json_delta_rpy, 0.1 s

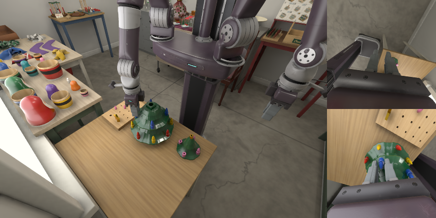R 413 -41 940, 0 0 -100, -80 -59 0, 22. L 171 417 1050, 0 -1 -100, 99 11 -1, 22. Base. Camera 695 363 1429, -55 -46 -70, -65 76 1

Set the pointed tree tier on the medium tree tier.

{"right": {"position": {"x": -1.5, "y": 3.6, "z": 13.4}}}
